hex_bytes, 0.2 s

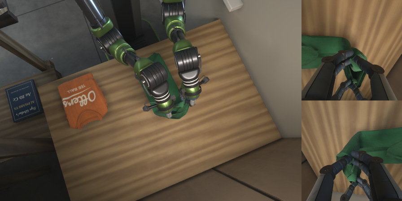R 64 841 125, 13 99 -10, -39 14 91, 0, tips 0 -7 145, 12 6 146, -12 6 147. L 155 846 174, 1 99 -16, 43 -14 -89, 0, tips 0 8 145, 12 -4 146, -12 -5 147. Base. Camera 973, 0 98 19, 100 0 0

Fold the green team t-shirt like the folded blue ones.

8049047518457F7819FF88008008008008008008008008007F370E7617C37ED809FFF800800800800800800800800800800800800
